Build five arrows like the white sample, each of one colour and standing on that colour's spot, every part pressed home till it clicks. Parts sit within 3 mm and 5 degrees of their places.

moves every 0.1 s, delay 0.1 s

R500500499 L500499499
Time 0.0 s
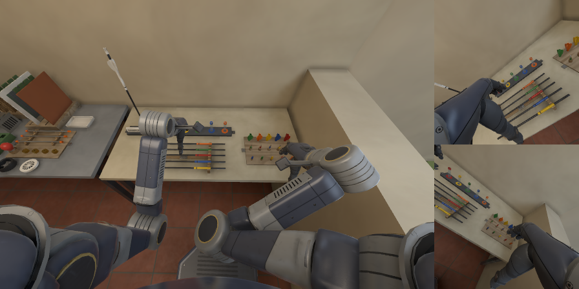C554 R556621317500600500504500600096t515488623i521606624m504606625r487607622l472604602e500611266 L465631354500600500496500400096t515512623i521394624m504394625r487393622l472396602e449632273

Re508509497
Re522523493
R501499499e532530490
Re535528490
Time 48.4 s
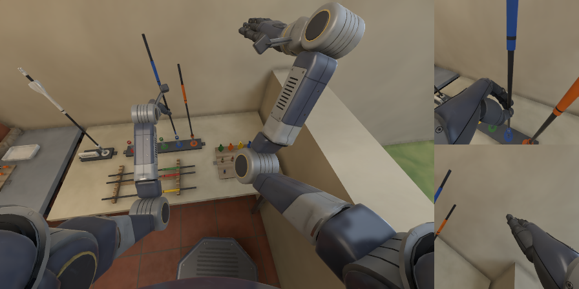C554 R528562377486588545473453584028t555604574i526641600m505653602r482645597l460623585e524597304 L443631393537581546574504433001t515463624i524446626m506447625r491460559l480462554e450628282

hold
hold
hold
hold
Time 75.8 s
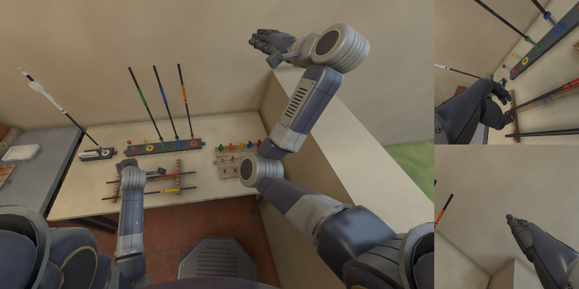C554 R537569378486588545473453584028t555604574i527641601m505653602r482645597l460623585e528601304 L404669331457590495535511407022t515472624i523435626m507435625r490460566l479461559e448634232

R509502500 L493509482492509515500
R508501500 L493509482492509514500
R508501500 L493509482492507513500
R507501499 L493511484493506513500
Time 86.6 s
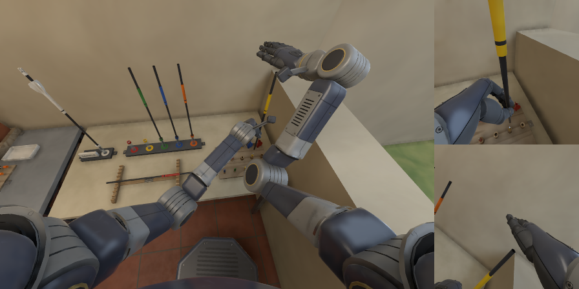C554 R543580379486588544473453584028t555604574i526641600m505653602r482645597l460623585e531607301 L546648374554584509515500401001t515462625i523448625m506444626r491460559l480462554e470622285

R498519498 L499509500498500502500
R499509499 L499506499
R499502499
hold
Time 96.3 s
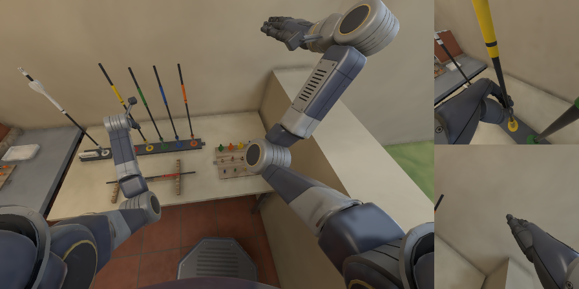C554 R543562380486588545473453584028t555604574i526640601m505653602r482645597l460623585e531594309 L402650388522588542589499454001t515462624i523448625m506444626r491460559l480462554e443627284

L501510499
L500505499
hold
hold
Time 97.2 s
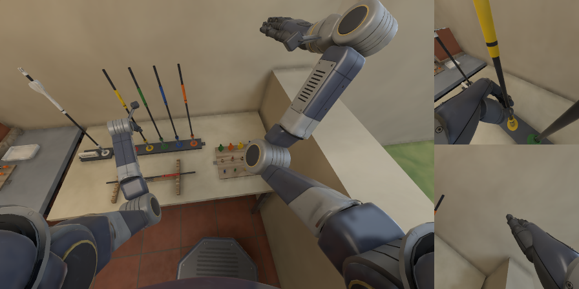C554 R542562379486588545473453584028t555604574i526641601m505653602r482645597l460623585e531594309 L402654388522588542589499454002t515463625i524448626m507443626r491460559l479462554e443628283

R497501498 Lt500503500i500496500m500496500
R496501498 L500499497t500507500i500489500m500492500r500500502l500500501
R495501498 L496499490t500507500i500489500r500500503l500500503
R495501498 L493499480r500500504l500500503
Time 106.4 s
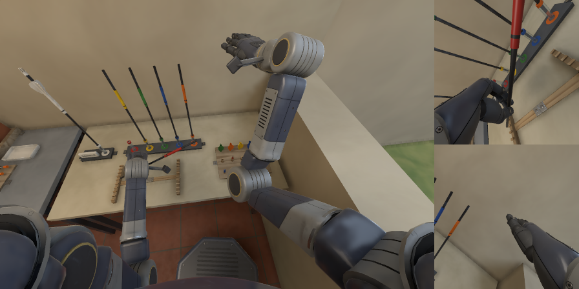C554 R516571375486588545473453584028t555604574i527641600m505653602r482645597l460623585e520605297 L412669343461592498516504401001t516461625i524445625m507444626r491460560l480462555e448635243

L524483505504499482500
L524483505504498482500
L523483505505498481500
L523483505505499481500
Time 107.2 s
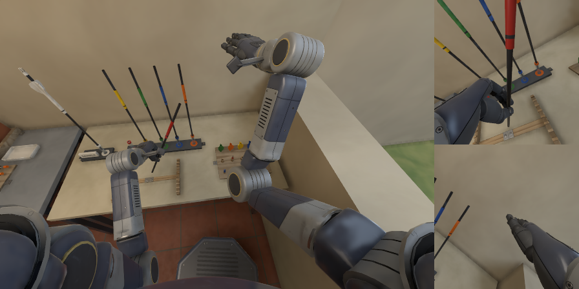C554 R516571375486588545473453584028t555604574i527641600m505653602r482645597l460623585e520605297 L434655349516598510522507403001t516461625i524445625m507444626r491460560l480462555e448636247

L528485505505499482500
L534485507504499482500
L542487509504499483500
L547488510504499485500
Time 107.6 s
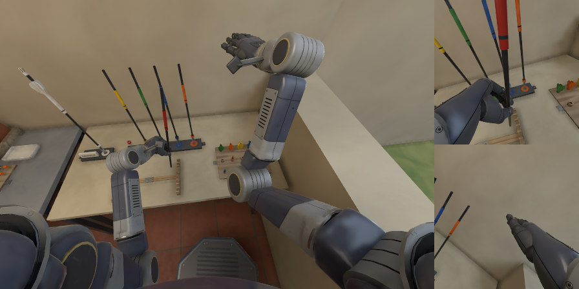C554 R516571375486588545473453584028t555604574i527641600m505653602r482645597l460623585e520605297 L451648353544588518526507404001t516461625i524445625m507444626r491460560l480462555e448636247

L550491511503500488500
L552494511502500492500
L553496511502500495500
L553498512502500496500
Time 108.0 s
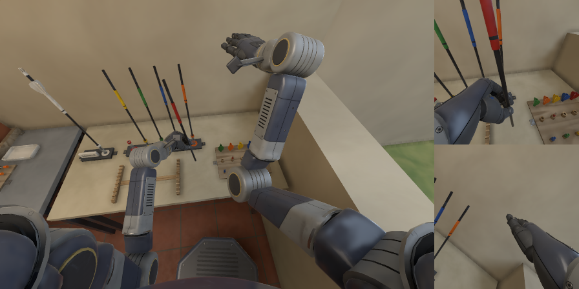C554 R516571375486588545473453584028t555604574i527641600m505653602r482645597l460623585e520605297 L474645358555581521527506404001t516461625i524446625m507444626r491460560l480462555e447636249

L553499512
L553500511
L553500511
L553500512
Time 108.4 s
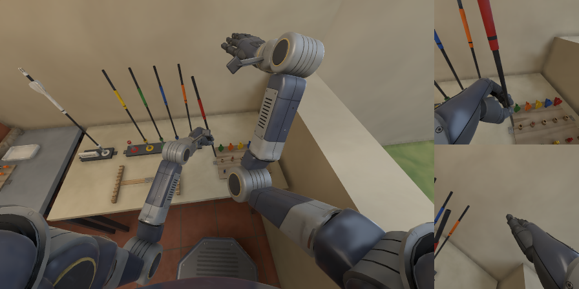C554 R516571375486588545473453584028t555604574i527641600m505653602r482645597l460623585e520605297 L495645363557580521527506404001t516461624i524446625m507444626r491460560l480462555e447635256

L550500511
Ri500500499 L544500509
L533500507
L522499504
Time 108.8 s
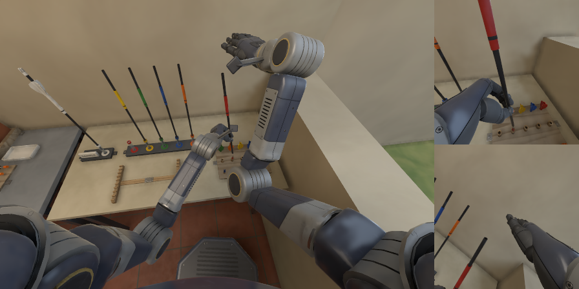C554 R516571375486588545473453584028t555604574i527640601m505653602r482645597l460623585e519605296 L516646368557580521527506404001t516461624i524446625m507444626r491460560l480462555e452633267

Ri500504495 L511499501
hold
hold
hold
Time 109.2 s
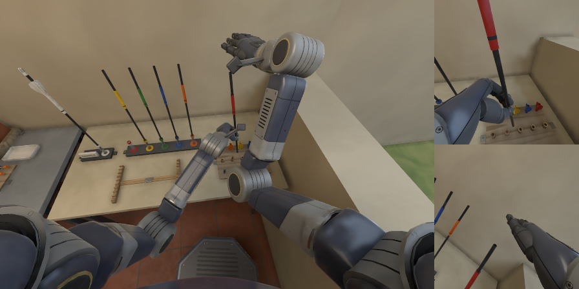C554 R516571375486588545473453584028t555604574i526640601m505653602r482645597l460623585e519605297 L520646369557579521527506404001t516461624i524446625m507444626r491460560l480462555e455632270

hold
R500508499 L499501501500500502500
R500519499 L499502502500500505500
R500528499501499501500 L500503502500500507500
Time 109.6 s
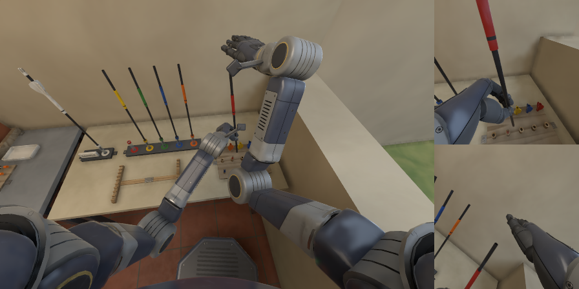C554 R516574375486588545473453584028t555604574i526640601m505653602r482645597l460623585e520606296 L519646369555581521527507404001t516461624i524446625m507444626r491460560l480462555e455632271

R501532499 L500503501499500507500
R501527498 L499503502499499507500
R500519498 L499504502500500506500
R500510499 L500507501500500504500
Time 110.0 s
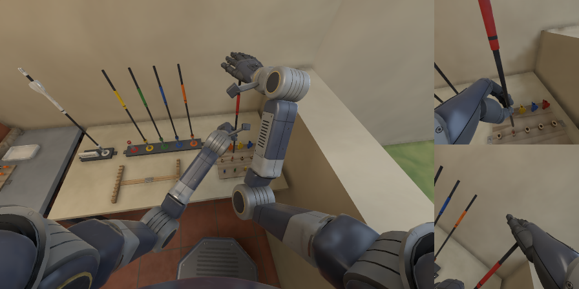C554 R516586375485588545473452584028t555604574i526640601m505653602r482645597l460623585e523615288 L519648370546586521527509404001t516461624i524446625m507444626r491460560l480462555e456631273

L500508500
L500505499
hold
hold
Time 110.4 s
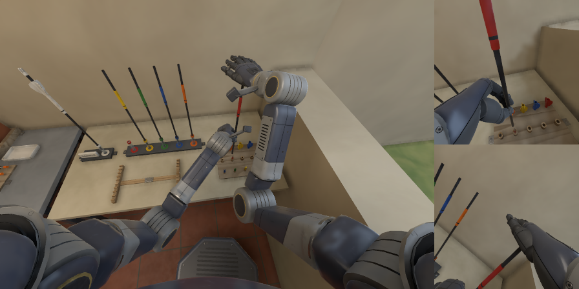C554 R516588375485588545473452584028t555604574i526640601m505653602r482645597l460623585e524617286 L519651371544587521527509404001t516461624i524446625m507444626r491460560l480462555e457631274

hold
R500503499 L501500497
R501507500499501500500 L502501495
R502507501 L502502494
R502505501 L501502495
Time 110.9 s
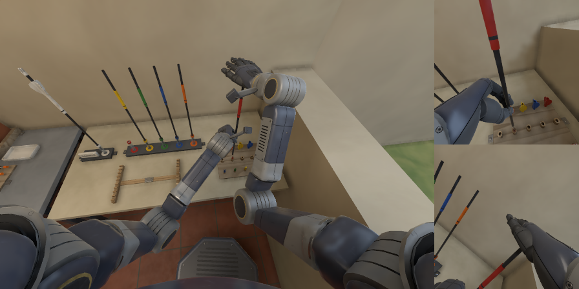C554 R516590376485588544474453584028t555604574i526640601m505653602r482645597l460623585e524617286 L519651369544587521527509404001t516461624i524446625m507444626r491460560l480462555e457631273

R501503500 L501501497
L500501498
L500502499
L500503499
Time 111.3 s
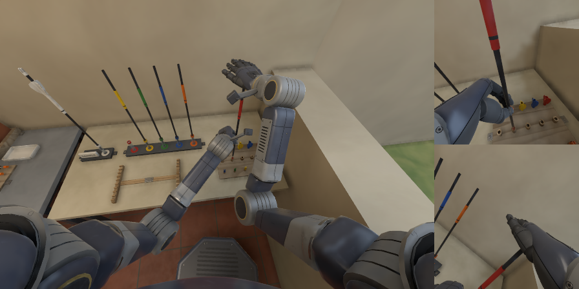C554 R517591376485588545474453584028t555604574i526640601m505653602r482645597l460623585e524618285 L520652369544587521527509404001t516461624i524446625m507444626r491460560l480462555e456631272

L500503499
L499503499
hold
hold
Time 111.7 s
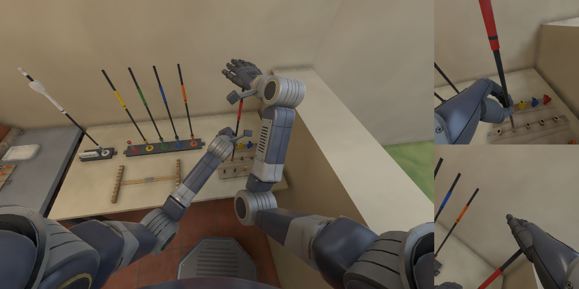C554 R517591376485588545474453584028t555604574i526641601m505653602r482645597l460623585e524618285 L520654369544587521527509404001t516461624i524446625m507444626r491460560l480462555e456632272

hold
R500508498500500499500 L500501499
R500517498501500499500e502509488 L501503499
R499518500 L501504499
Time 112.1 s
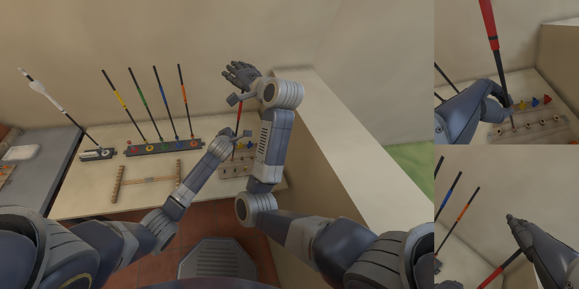C554 R517594376486588544473453584028t555604574i526641601m505653602r482645597l460623585e525619284 L520655369544587521527509404001t516461624i524446625m507444626r491460560l480462555e456632272

R499516501 L500503499
R499516502 L500500500
R499521503
R499523505
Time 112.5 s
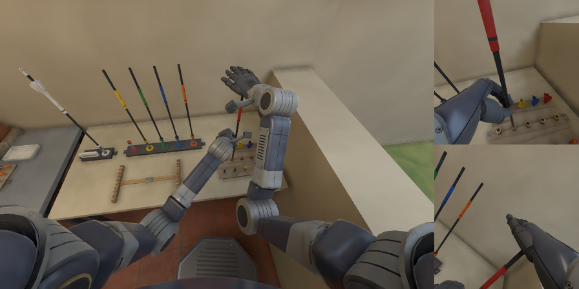C554 R516598378486587547473451583028t555604574i526641601m505653602r482645597l460623585e526622281 L520656369544587521527510404001t515461625i524446625m507444627r491460560l480462555e456632273

R500527505
R501528504
hold
hold
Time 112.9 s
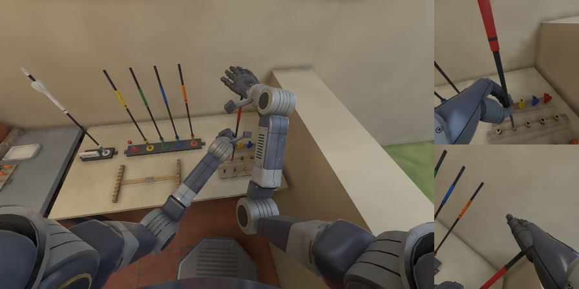C554 R516598379487588546473452584028t555604574i526641601m505653602r482645597l460623585e526622282 L520656370544587521527510404001t515461624i524446625m507444627r491460560l480462555e457632274

R500528504
R500525504
R500512503
R501495502
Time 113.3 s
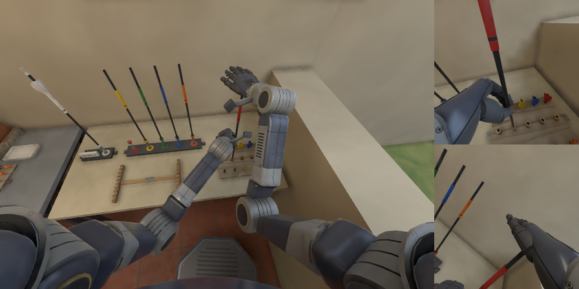C554 R516598378488589544473454585028t555604574i526641601m505653602r482645597l460623585e526621283 L520656370544587521527510404001t515461624i524446625m507444627r491460560l480462555e457632273

R501474501
R501455497 L500497499
R500447493e487471526 L499489496
R500447494e487467527 L499479496
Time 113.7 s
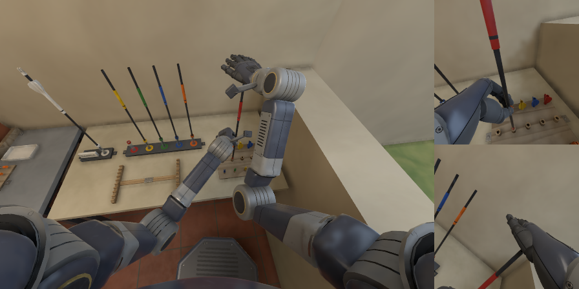C554 R516582377486588545473453584028t555604574i526641600m505653602r482645597l460623585e522612290 L520654368544587521527509404001t516461624i524446625m507444627r491460560l480462555e456632272

R501453496e491467525 L498470499
R502460498 L495466500
R501470498 L486471499500498501500
R500479497 L474479497500495501500
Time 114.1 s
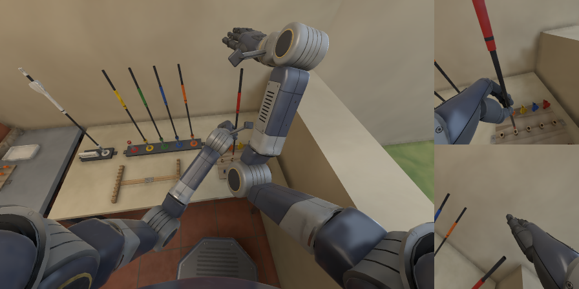C554 R517566376486588545473453584028t555604574i526641600m505653602r482645597l460623585e519602298 L518642369544587521527510404001t516461624i524446625m507444627r491460560l480462555e457631274

R500489497 L461488495500493500500
L452493495500492500500
L448496496500491500500
L447496496500490501500
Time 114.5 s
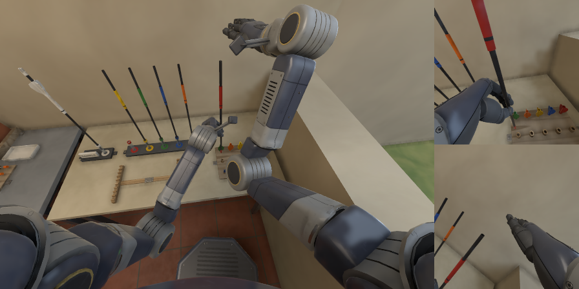C554 R517562376486588545473453584028t555604574i526641600m505653602r482645597l460623585e519598301 L500637367541587526537510408001t516461624i524446625m507444627r491460560l480462555e454632270

L447496495500490501500
R500500499 L448496495500491501500
L448496495499491500500
L448495496499491500500
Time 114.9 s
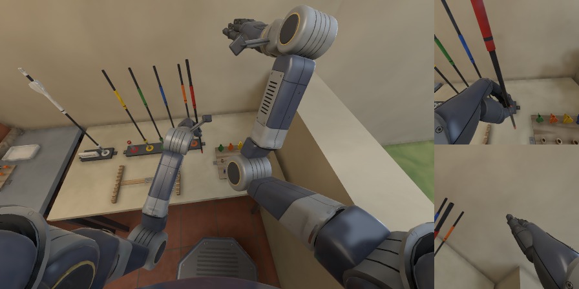C554 R517562376486588545473453584028t555604574i526641600m505653602r482645597l460623585e519598301 L476636366536588531550510414001t516461624i524446625m507444627r491460560l480462555e450634263

L448495496500491501500
L448495495500490501500
L448496495500490501500
L448495496500491501500
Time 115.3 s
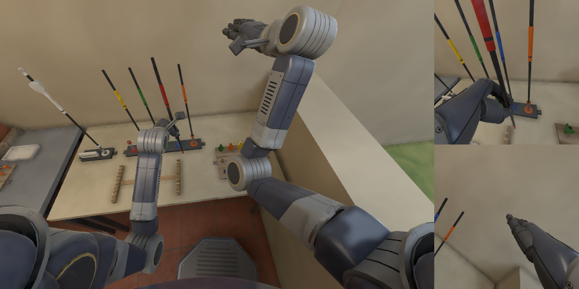C554 R517562376486588545473453584028t555604574i526641600m505653602r482645597l460623585e519598301 L453634365531588536562510422001t516461624i524446625m507444627r491460560l480462555e448635260

L448495496500491500500
L448495496500491500500
L448495495500491501500
L448495495500490501500
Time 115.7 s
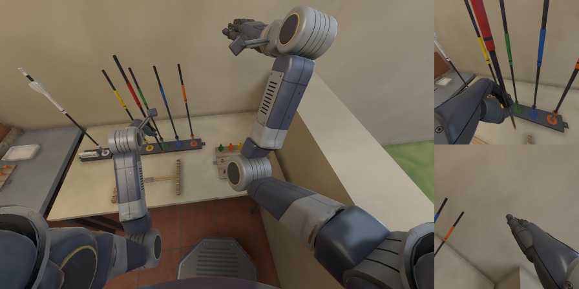C554 R517562376486588545473453584028t555604574i526641600m505653602r482645597l460623585e519598301 L429632364526588539572510431001t516461624i524446625m507444627r491460560l480462555e447635261

L448495495500490501500
L448495496500490501500
Ri500500499 L449495497500491501500
L449495499500491501500
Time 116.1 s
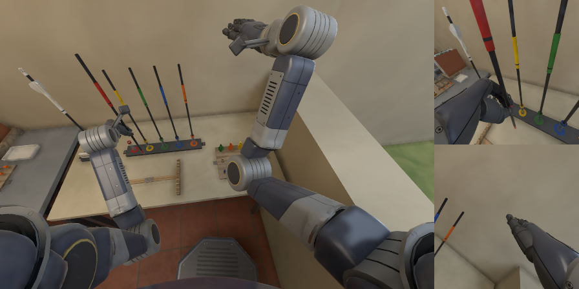C554 R517562376486588545473453584028t555604574i526641600m505653602r482645597l460623585e519598301 L406630362519589542581510443001t516461624i524446625m507444627r491460560l480462555e445634266

L452495506500491501500
Ri501504495 L457496516500492500500
L469497528500495500500
L481497537500497501500
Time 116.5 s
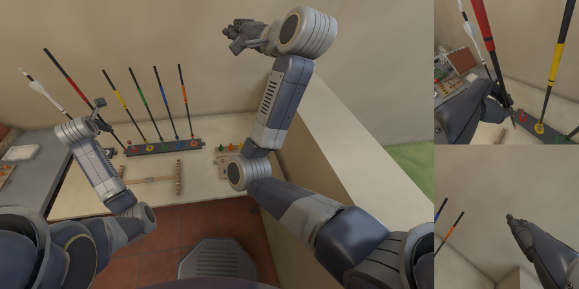C554 R517562376486588545473453584028t555604574i526640602m505653602r482645597l460623585e519598301 L384629369514589544588510453001t516461624i524446625m507444627r491460560l480462555e439628280

L490498539
L495499535
L499503524
Ri500503496 L501507512
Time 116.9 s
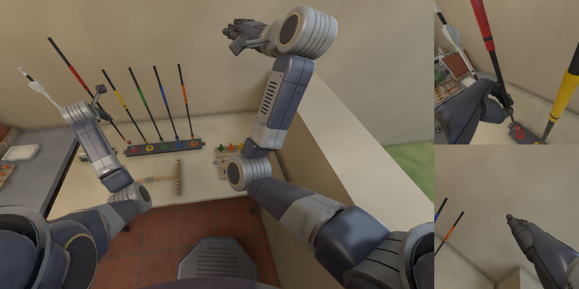C554 R517562376486588545473453584028t555604574i527640601m505653602r482645597l460623585e519598301 L380629383513589544588510454001t516461624i524446625m507444627r491460560l480462555e436623289

L502505504
hold
hold
hold
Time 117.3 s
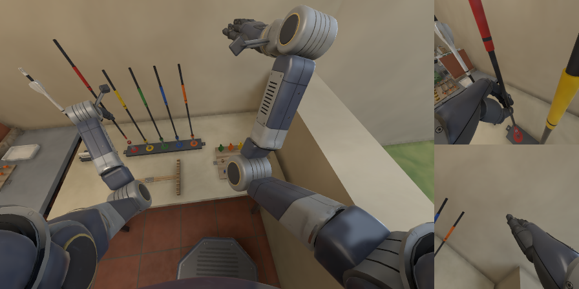C554 R517562376486588545473453584028t555604574i526640601m505653602r482645597l460623585e519598301 L381631385512589544588511454001t516461624i524446625m507444627r491460560l480462555e436622290

hold
hold
hold
L502498499
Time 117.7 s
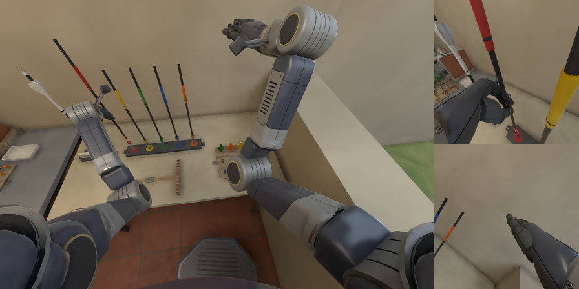C554 R517562376486588545473453584028t555604574i526640601m505653602r482645597l460623585e519598301 L381631385512589544588511454001t516461624i524446625m507444627r491460560l480462555e436622290

hold
hold
hold
hold
L501506497
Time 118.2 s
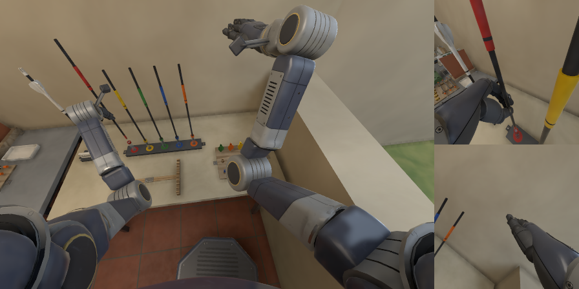C554 R517562376486588545473453584028t555604574i526640601m505653602r482645597l460623585e519598301 L381631386512589544588511454001t516461624i524446625m507444627r491460560l480462555e436622290

L501513497501500500500
L501516497
L501514498
L501515499
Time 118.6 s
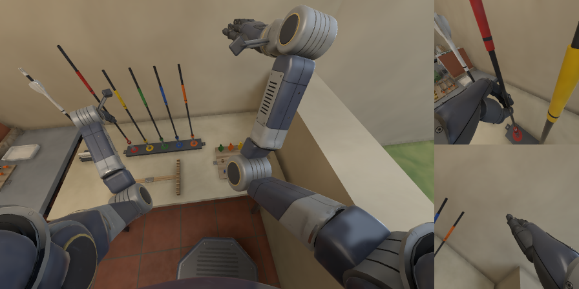C554 R517562376486588545473453584028t555604574i526641601m505653602r482645597l460623585e519598301 L381636385512589545588511454001t516461624i524446625m507444627r491460560l480462555e437624288

L501517499
L501521499
L501525499
L501524499
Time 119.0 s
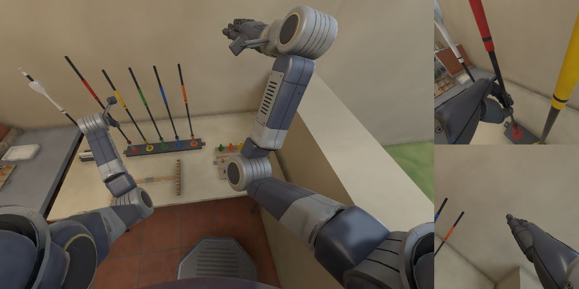C554 R517562376486588545473453584028t555604574i526641601m505653602r482645597l460623585e519598301 L381644385512589545588511454001t516461624i524446625m507444627r491460560l480462555e438626286

L501519499
L501514498
L501510498
L501505499
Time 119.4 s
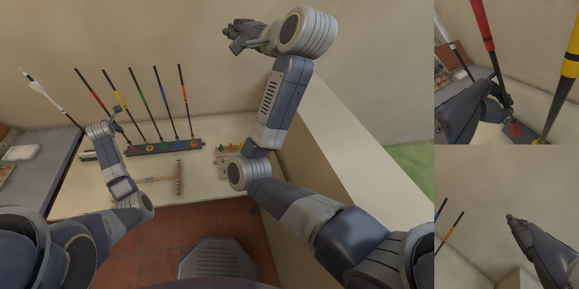C554 R517562376486588545473453584028t555604574i526641601m505653602r482645597l460623585e519598301 L381654385512589545588511454001t516461624i524446625m507444627r491460560l480462555e438627283

hold
hold
L501499499500500501500t500493498i499503499m500504498l500500499
Lt500497499i500501499m500501499l499500500
Lt500501500i500499500m500499500l500500501
